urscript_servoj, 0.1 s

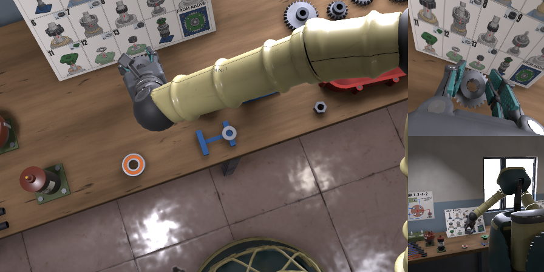R joints 127 9 51 111 -116 -54 -70, 773 113 853, 70 4 -71, 6 -100 1, 52. Torso joints 455. Base. Camera 377 85 1822, 19 -6 -98, -32 -95 0
servoj([2.2192, 0.1514, 0.8902, 1.9308, -2.0202, -0.9502, -1.2236])
rq_move(138)
set_torso([0.455])
set_base([0.000, 0.000, 0.0000])

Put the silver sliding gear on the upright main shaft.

servoj([2.2969, 0.2217, 0.8851, 1.9965, -1.9787, -0.9386, -1.2642])
rq_move(160)
set_base([0.000, 0.000, 0.0001])
